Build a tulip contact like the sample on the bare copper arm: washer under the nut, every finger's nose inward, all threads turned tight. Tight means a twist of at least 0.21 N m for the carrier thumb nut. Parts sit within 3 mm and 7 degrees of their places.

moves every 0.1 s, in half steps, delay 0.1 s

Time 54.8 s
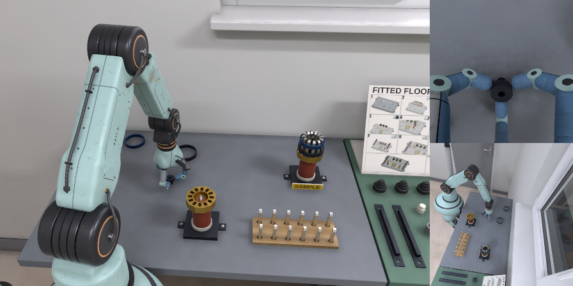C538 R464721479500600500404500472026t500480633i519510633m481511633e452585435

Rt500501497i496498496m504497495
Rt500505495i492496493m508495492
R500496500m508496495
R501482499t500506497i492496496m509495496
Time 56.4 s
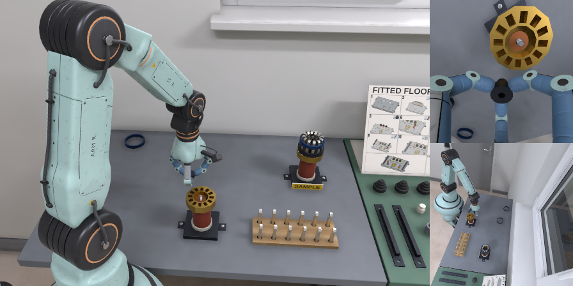C538 R486685442500600501412500453021t500482631i516509631m483510631e450560395

R530504450497494500500
R520512471
R511514485
R503510494
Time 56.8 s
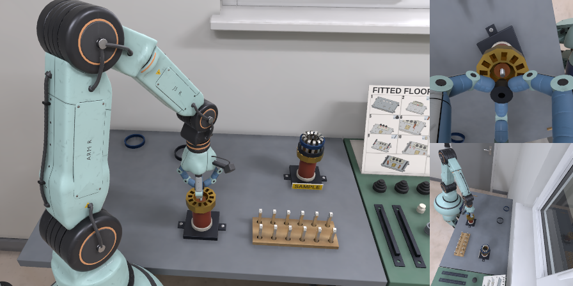C538 R492686433500600500414500449021t500482631i516509631m483510631e451559391

hold
R500500500
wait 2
R500502500
R501504499
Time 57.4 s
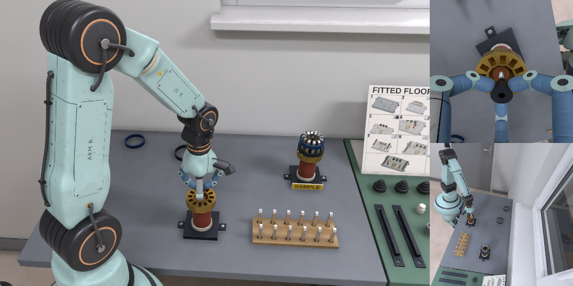C538 R492687432500600500414500449021t500482631i516509631m483510631e451559392

R503506500
R501508501
R500508500
R500508500
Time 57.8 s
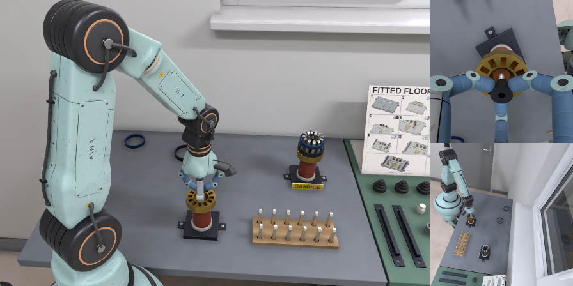C538 R492688432500600500414500449021t500482631i516509631m483510631e452560393

R500508500
R500510500
R500510500
R500508500
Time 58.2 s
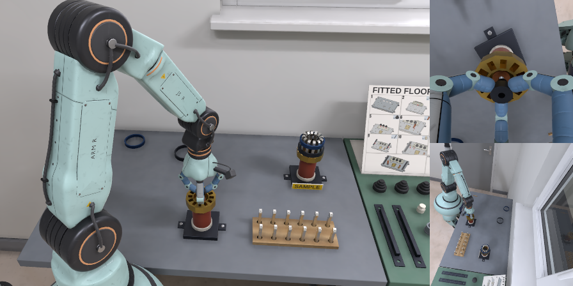C538 R492691432500600500414500449021t500482631i516509631m483510631e453560394

R500508500
R500510500
R500508500
R500500500
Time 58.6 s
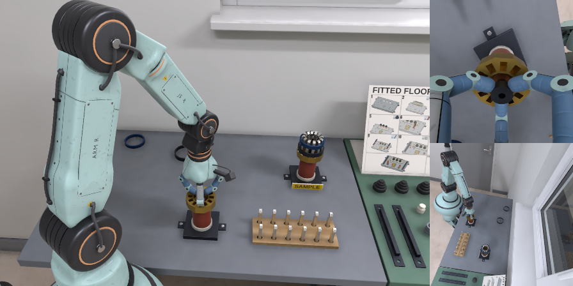C538 R492692432500600500414500449021t500482631i516509631m483510631e454561395

hold
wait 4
R500500500500508500500
R500500500500550500500
R501500499500594500500
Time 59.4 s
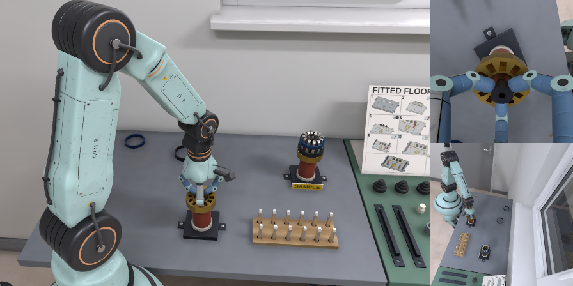C538 R492692432500600500413500451021t500482631i516509631m483510631e454561395

R501500499500614500500
R500500500500618500500
R501500501500620500500
R501502501500620500500t500505497i492496496m508493494
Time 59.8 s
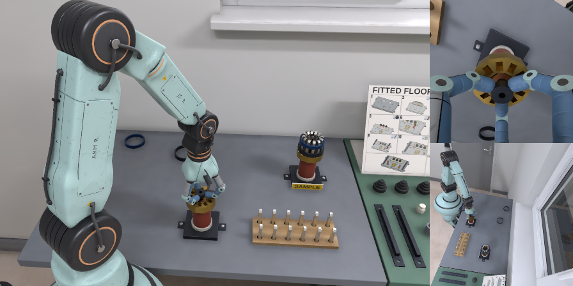C538 R492692432500600500404500526021t500482631i517509631m484510631e454560395

R501502501500620500500
R501500501500620500500
R501500501500620500500
R501502501501620501500
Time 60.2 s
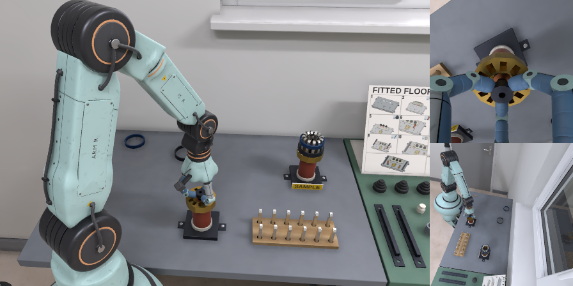C538 R492692432500600500471500596021t500482631i517508631m484510631e454560395

R503500500501618501500
R503500500500620500500
R503502500500622500500
R503500500500620500500
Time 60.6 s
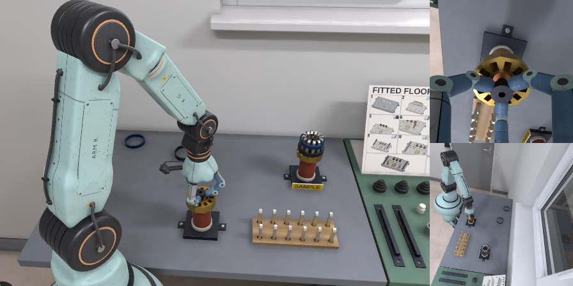C538 R492692432500600500547500588021t500482631i518508631m484510631e454560395

R503500500500620500500
R503502500501620501500i490498496m507494496
R503500500501620501500
R503500500500620500500
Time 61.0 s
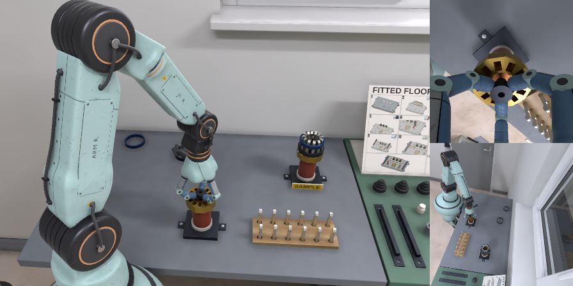C538 R492692432500600500600500508021t500481631i517507631m484509631e454561395

R503502500500620500500
R501502499500620500500
R501502499500618500500i493499496
R501502499500620500500
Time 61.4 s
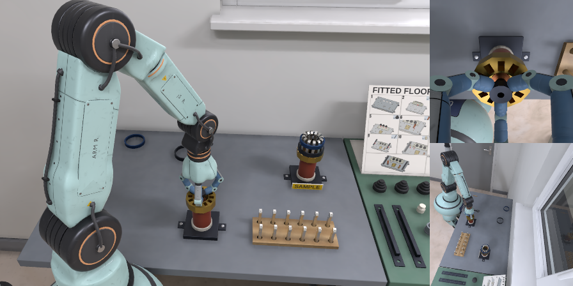C538 R492692432500600500569500428021t500481631i516508631m483509632e454561395

R501502499500620500500
R501502499500618500500
R501502499500620500500
R501502499500612500500
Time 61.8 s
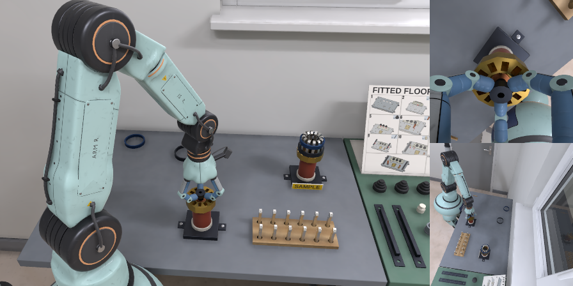C538 R492692432500600500498500400021t500481631i516508631m483509632e454561395

R501500499500572500500
hold
R501502501500504500500
hold
